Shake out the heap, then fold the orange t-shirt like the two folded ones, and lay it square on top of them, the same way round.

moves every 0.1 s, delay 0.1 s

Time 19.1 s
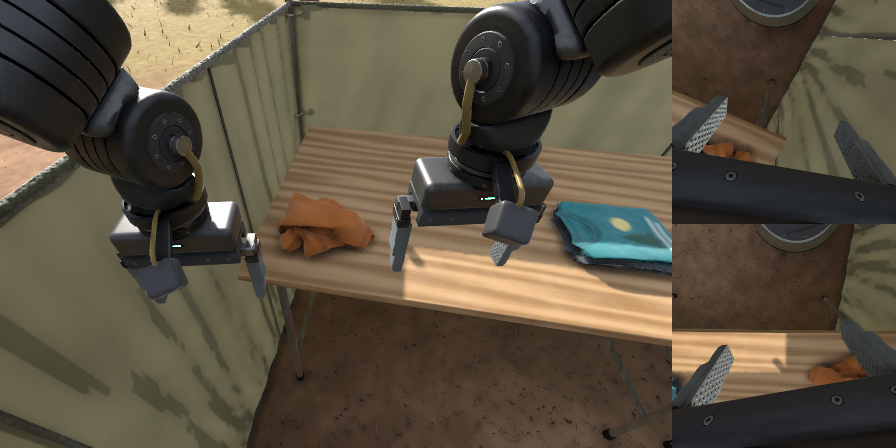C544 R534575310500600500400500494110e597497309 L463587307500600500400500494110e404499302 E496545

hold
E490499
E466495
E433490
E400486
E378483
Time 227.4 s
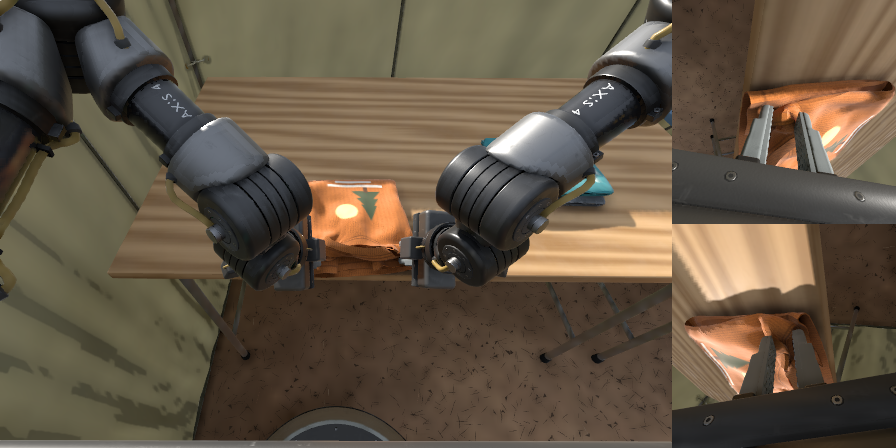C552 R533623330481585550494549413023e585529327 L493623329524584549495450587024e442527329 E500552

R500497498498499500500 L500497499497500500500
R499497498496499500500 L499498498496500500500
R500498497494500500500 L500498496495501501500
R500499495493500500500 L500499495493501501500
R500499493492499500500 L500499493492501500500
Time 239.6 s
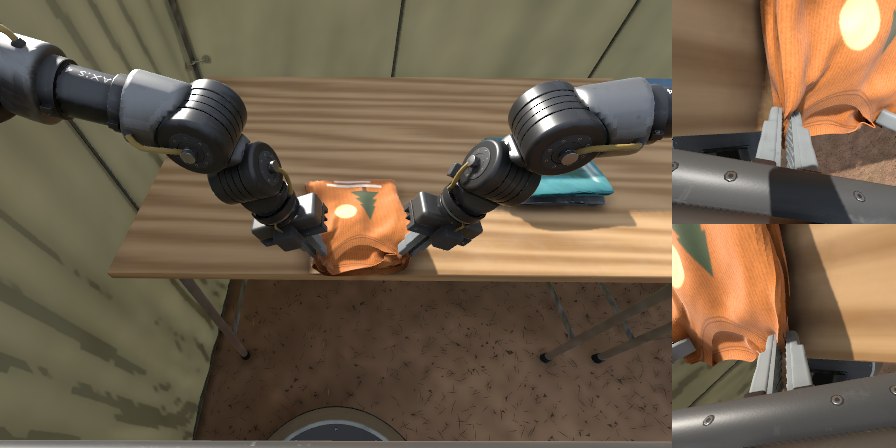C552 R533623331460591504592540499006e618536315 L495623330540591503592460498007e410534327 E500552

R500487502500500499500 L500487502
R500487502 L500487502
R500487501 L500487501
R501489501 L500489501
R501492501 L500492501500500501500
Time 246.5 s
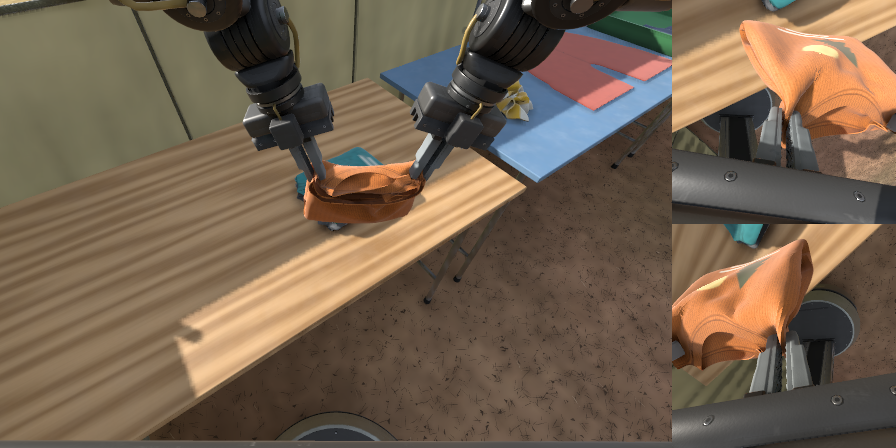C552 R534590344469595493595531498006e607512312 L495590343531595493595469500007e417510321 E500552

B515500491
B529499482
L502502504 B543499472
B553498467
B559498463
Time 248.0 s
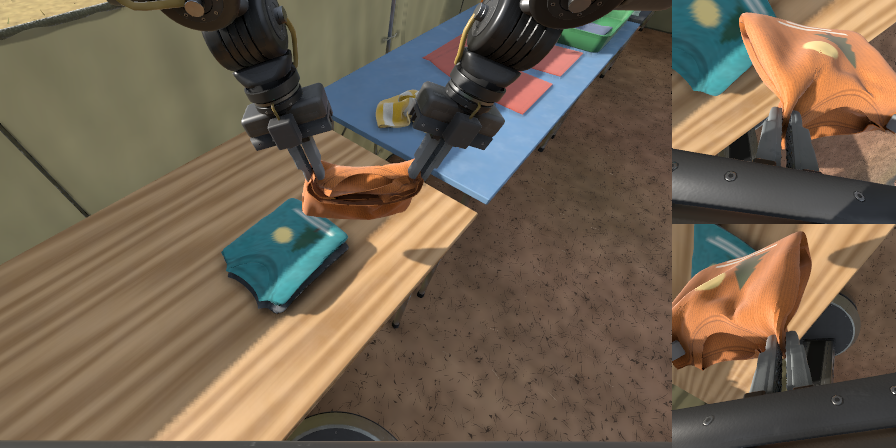C552 R534589344469595493595531498006e608512313 L495589343531595493595469500007e417511321 E500552

hold
hold
hold
hold
L500500500
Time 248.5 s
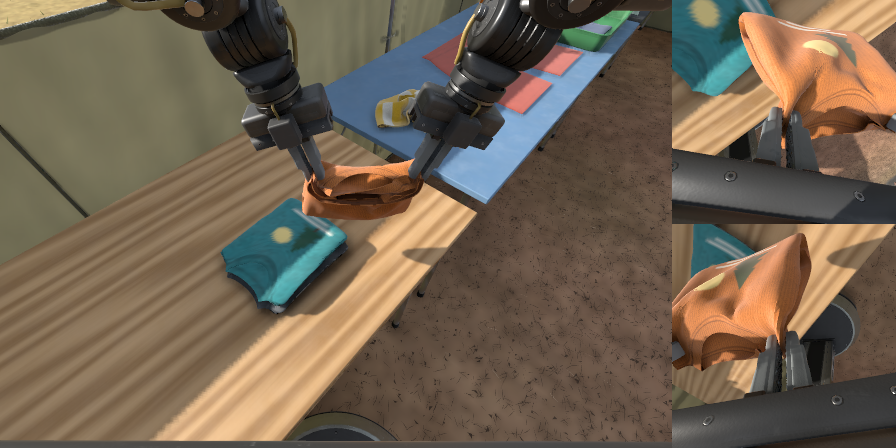C552 R534589344469595493595531498006e607512313 L495589343531595493595469500007e417510320 E500552

hold
hold
hold
hold
hold
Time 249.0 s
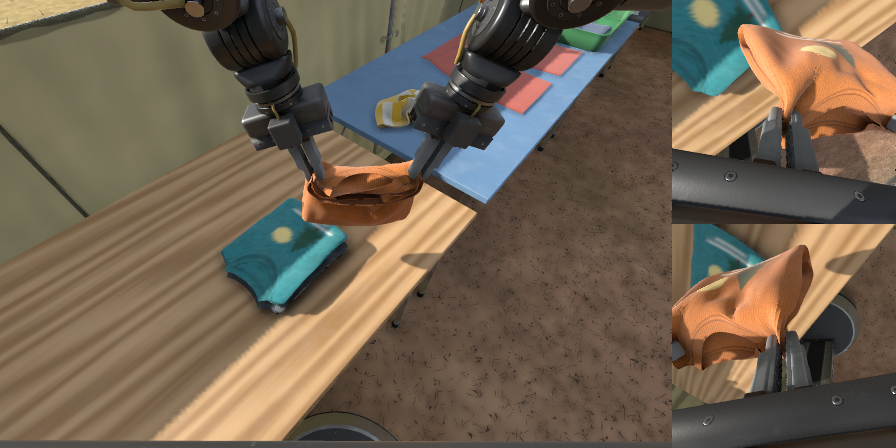C552 R534589344469595493595531498006e607512313 L495590343531595493595469500007e417511320 E500552

hold
hold
hold
hold
hold
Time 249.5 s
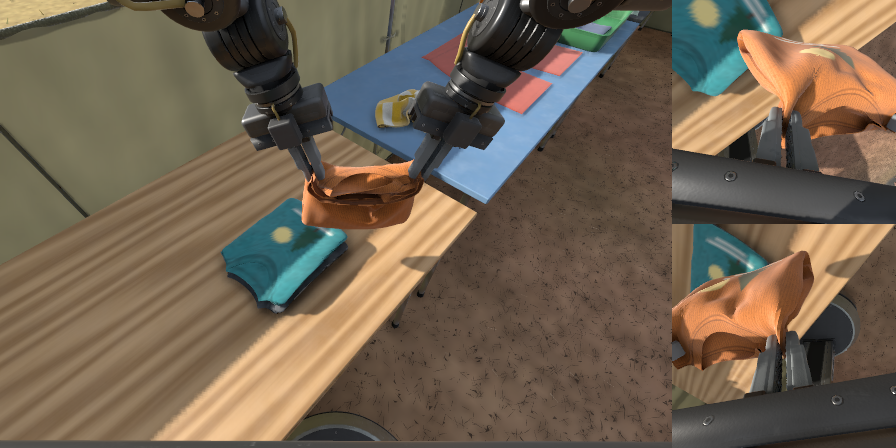C552 R534589344469595493595531498006e607512313 L495590343531595493595469500007e417511321 E500552

hold
hold
hold
hold
R497500500500502500500 L496499503500502500500
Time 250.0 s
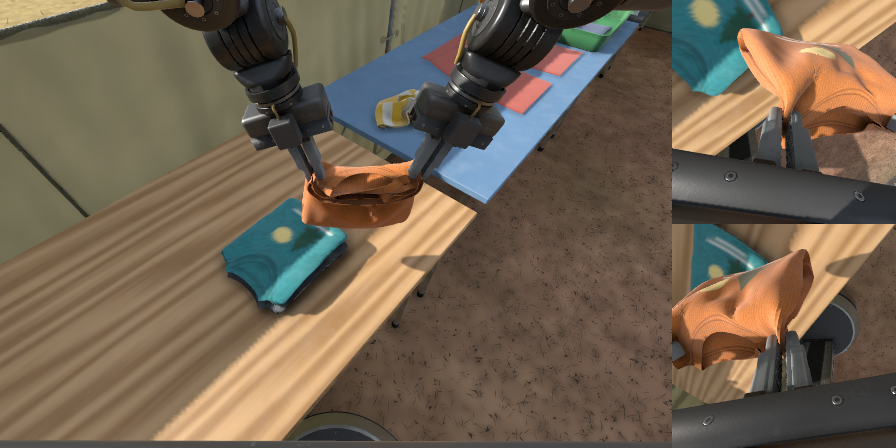C552 R534589344469595493595531498006e607512313 L495590343531595493595469500007e417511321 E500552

R493500500500505500500 L493499506500505500500
R488500501500507500500 L489500511500507500500
R485500501500509500500 L487501513500509500500
R484500501500510500500 L485500515500509500500
R485501501500510500500 L486500515500509500500
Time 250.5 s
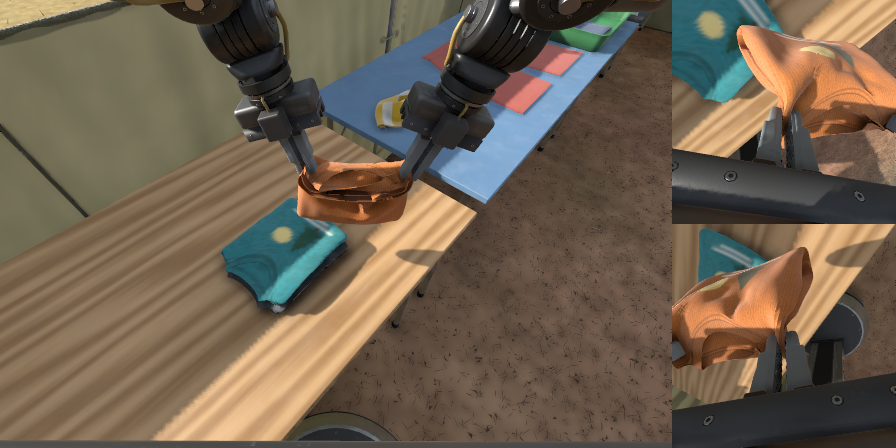C552 R530589344468595496594531489006e605513314 L491590347530595490595469491007e417511320 E500552

R485500501500509500500 L487500514500510500500
R484500501500509500500 L487500514501510501500
R484500502500510500500 L487500514501510501500
R483500502500510500500 L487501514500510500500
R483500501500510500500 L487501514500509500500
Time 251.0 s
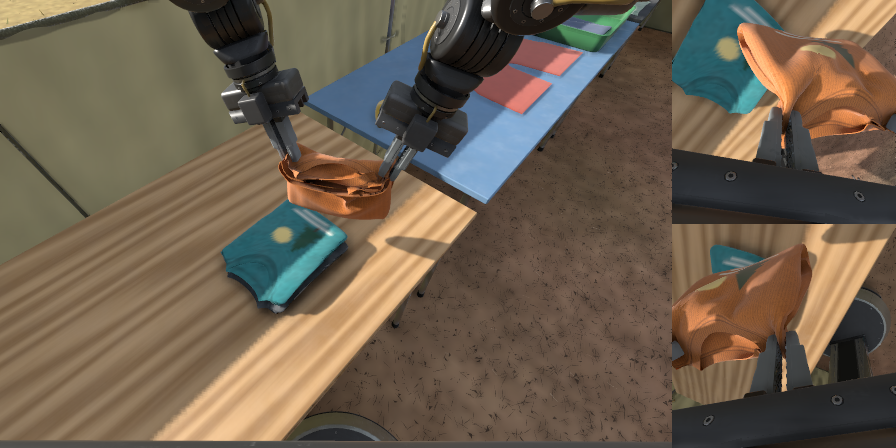C552 R521590345468595502591531471006e598513318 L483590356527595484591469473007e420510321 E500552

R483500502500510500500 L487500514500509500500
R483500502500510500500 L488500514500510500500
R483500502500510500500 L488500514501510500500
R483500501500509500500 L488500514501510500500
R482500502501509500500e482496503 L488500514500510500500
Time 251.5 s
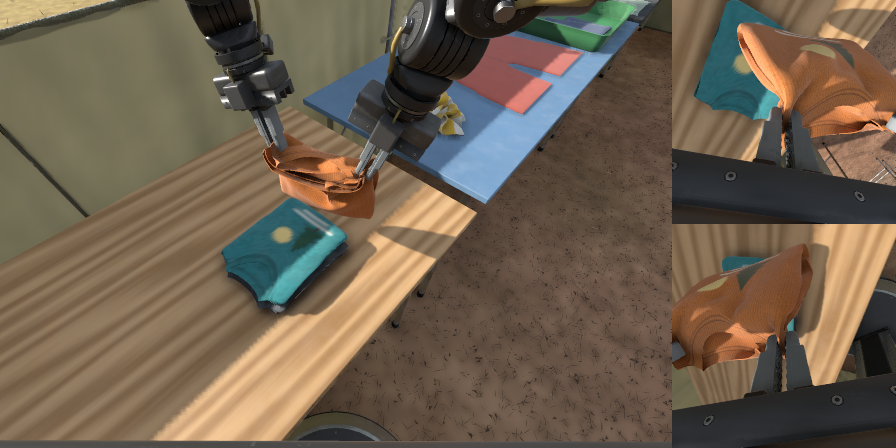C552 R512590346469595507584531455006e590513320 L476590363525595480585469458007e425509321 E500552

R482500502500510500500 L489500514500510501500
R482500502500510500500 L489501514500510501500
R482501502500510500500 L489501513500509500500
R482500503500510500500 L489501513500509500500
R484500502500508500500 L490500511501508500500
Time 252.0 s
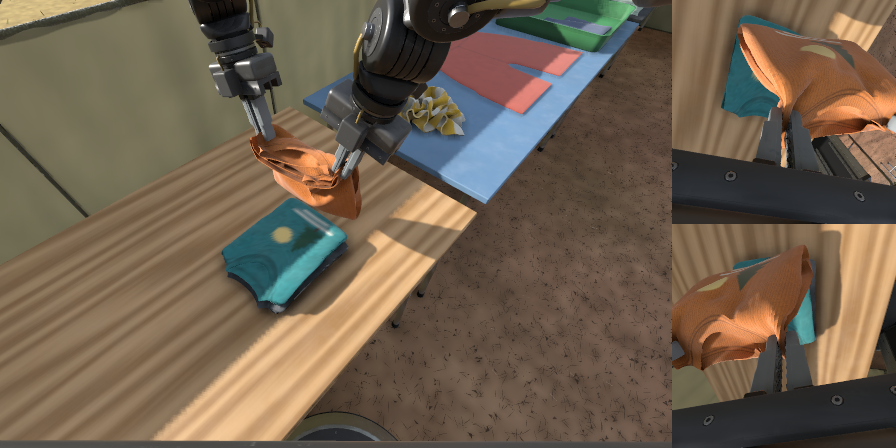C552 R503590347471595512576531443006e582513322 L471590370521595476578469445007e433510323 E500552

R488500501500506500500 L493500508501506500500
R494500500 L497500504
L500500501500502500500
L500499500500501500500
hold
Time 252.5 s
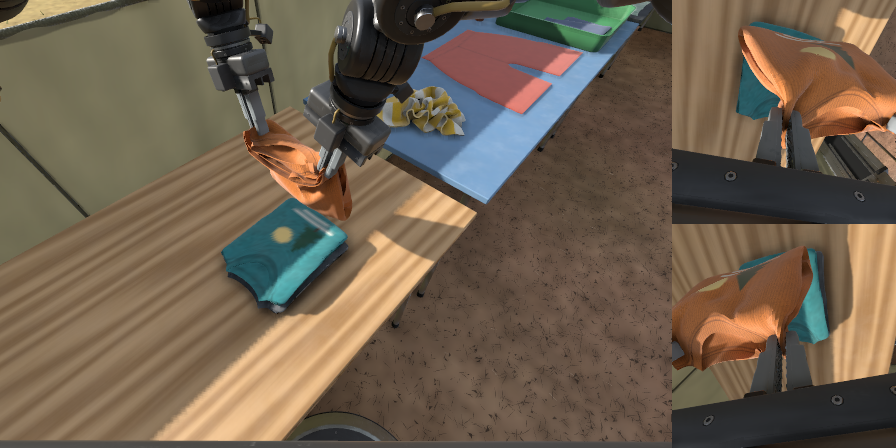C552 R498591348472595515571531436006e576513323 L468591373519595474572469438007e438511323 E500552

hold
hold
hold
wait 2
R501502501 L502503501
R503505502 L503506502
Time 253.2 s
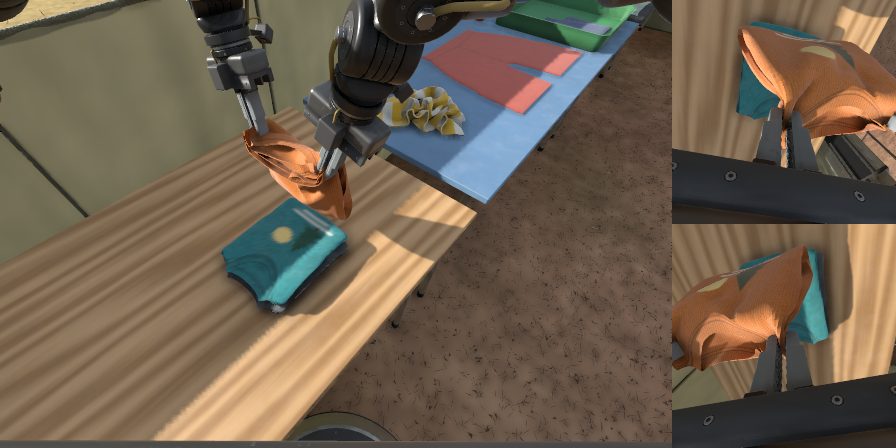C552 R498591348472595515571531436006e576513323 L468591374519595475572469438007e438512323 E500552

R504508503500501500500 L505509504
R505511504 L506511505500501500500
R505512504 L506511505
R505512503500501500500 L505511504
R504512502 L504512503
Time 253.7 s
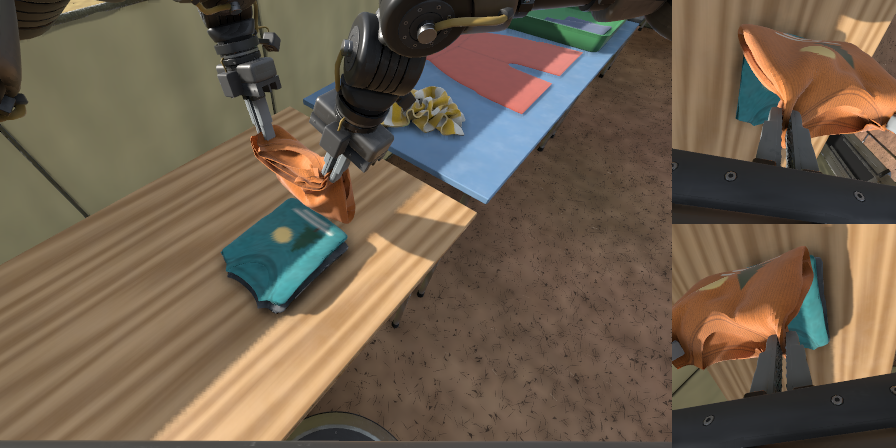C552 R500596350472595515570531436006e578517324 L471596376518595474572469438007e441516325 E500552

R504512501 L503512502501501500500
R503512501 L502513502
R502513501 L502513501500501500500
R501514500500501500500 L501513500
R501514500e499506502 L501514500
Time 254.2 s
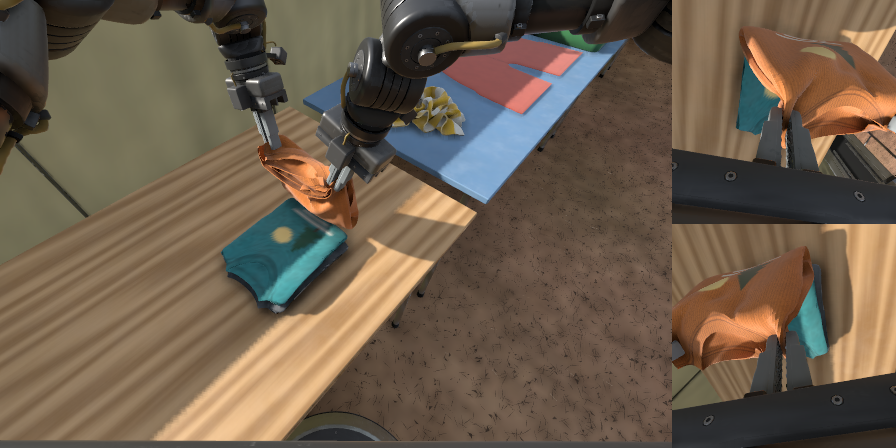C552 R502602351472595515570531435006e579521326 L472602377518595474571469437007e443521327 E500552

R500514500 L500515500
R500513499 L500513500
R500511499 L500511500
R500510499501500500500 L500510499
R498508497 L497507496501500499500
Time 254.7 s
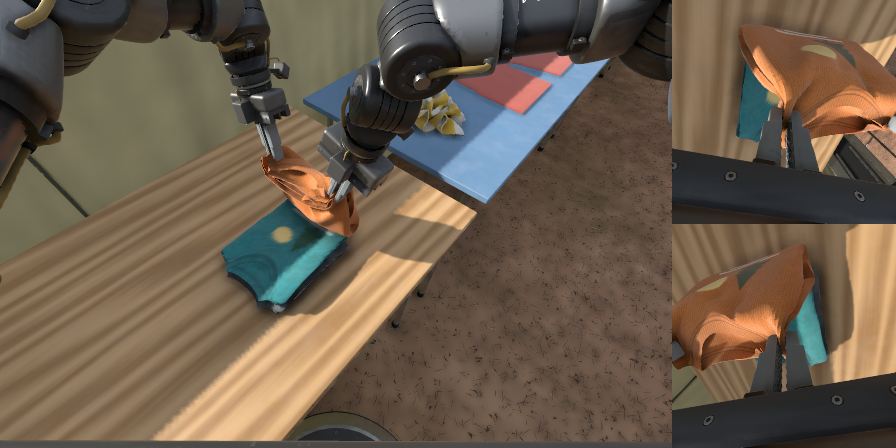C552 R502609351473595516569531435006e578525327 L472609377518595474571469437007e442525328 E500552

R495506494501500500500 L495505494501499498500e484501501
R492504491501500499500 L492504491e481502501
R490504489502500499500 L490505489500500499500e479504501
R490505489 L489505488500500499500e476503500
R490505489501500500500 L489504489500500499500e475504499
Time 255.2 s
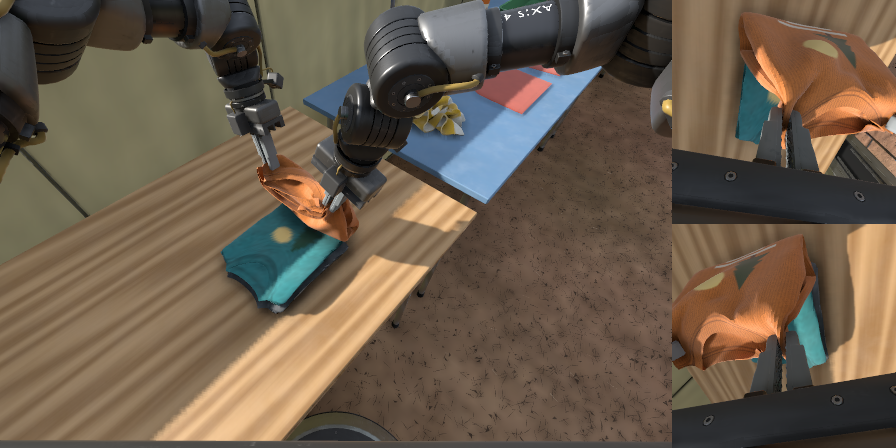C552 R499612347473595518570532436006e575526328 L470612373520595475571468437007e434526329 E500552

R490505489 L490504490500500499500
R491504490 L491505490500500499500
R492505491 L492505490
R492506491 L492506491
R493506492500499500500 L492506491
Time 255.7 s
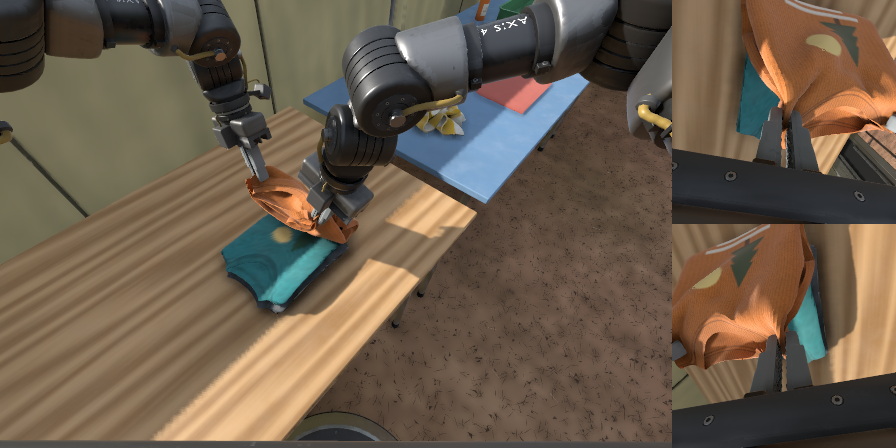C552 R494615342473595519570532436006e569528329 L464615368522594476571467437007e422527328 E500552

R492506492 L492506491500499500500
R492506491 L491506491
R492506491 L492506491
R494505493 L493505492
R496504495 L495504494
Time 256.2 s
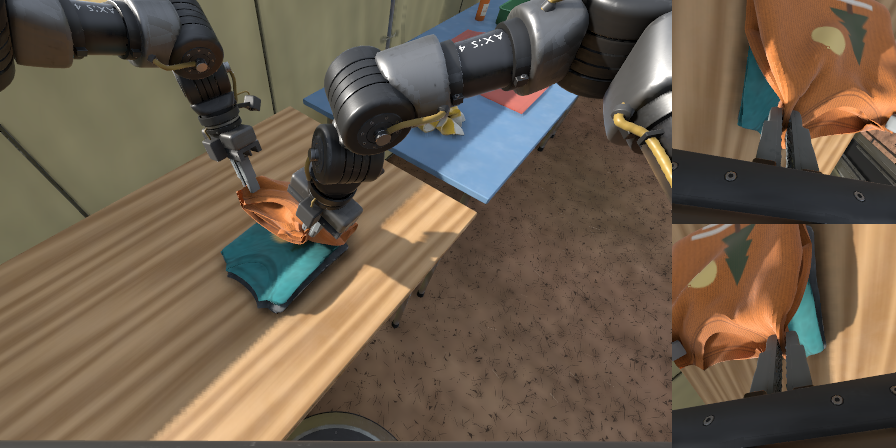C552 R490618338473595518571532437006e565530329 L460618363522595476571468438007e414528327 E500552

R498502497
hold
hold
hold
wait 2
R499502498501500500500 L498501498
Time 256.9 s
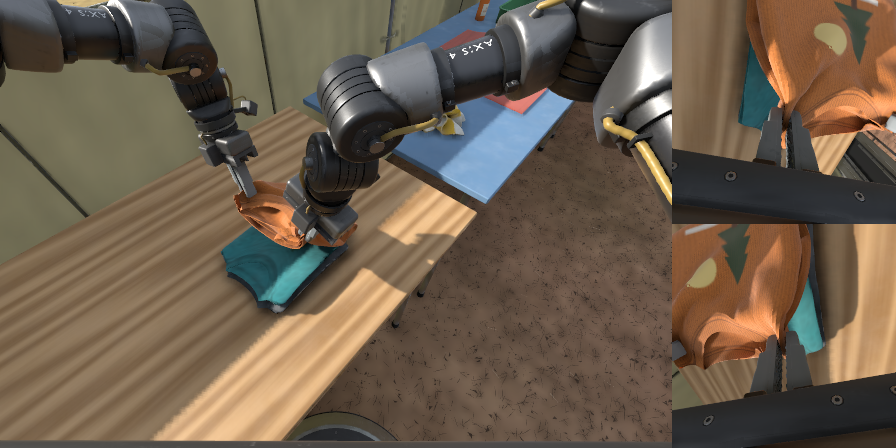C552 R489619336473595518571532437006e564530329 L459619362522594476572467438007e413528327 E500552

R497504496 L496503496500500499500
R494506493501500500500 L494506493
R492507492501500500500 L492508492500500498500
R492508491502500500500 L492508491
R493509491 L492508492500500498500
